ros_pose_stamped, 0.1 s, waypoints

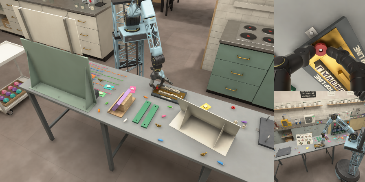R 682 24 50, 0 3 -100, -10 99 3, 20, tips 0 -19 175, 30 126 156, 0 24 178, -30 126 156. Base. Camera 1905 -541 1192, -71 22 -66, 31 95 -1
pose: {position: {x: 0.6824, y: 0.0240, z: 0.0495}, orientation: {x: 0.052, y: -0.999, z: -0.013, w: 0.001}}
gripper: {position: 0.0199}
thumb: {thumb_x: 0.0000, thumb_y: -0.0190, thumb_z: 0.1749}
index: {index_x: 0.0303, index_y: 0.1258, index_z: 0.1558}
middle: {middle_x: 0.0000, middle_y: 0.0242, middle_z: 0.1776}
ring: {ring_x: -0.0303, ring_y: 0.1260, ring_z: 0.1556}
base: {forward: 0.0000, left: 0.0000, turn_left: 0.000}

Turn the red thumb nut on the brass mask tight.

pose: {position: {x: 0.6819, y: 0.0287, z: 0.0492}, orientation: {x: -0.280, y: -0.960, z: -0.014, w: -0.001}}
gripper: {position: 0.0054}
thumb: {thumb_x: 0.0000, thumb_y: 0.0013, thumb_z: 0.1656}
index: {index_x: 0.0303, index_y: 0.1259, index_z: 0.1557}
middle: {middle_x: 0.0000, middle_y: 0.0085, middle_z: 0.1724}
ring: {ring_x: -0.0303, ring_y: 0.1255, ring_z: 0.1561}
base: {forward: 0.0001, left: -0.0001, turn_left: 0.000}
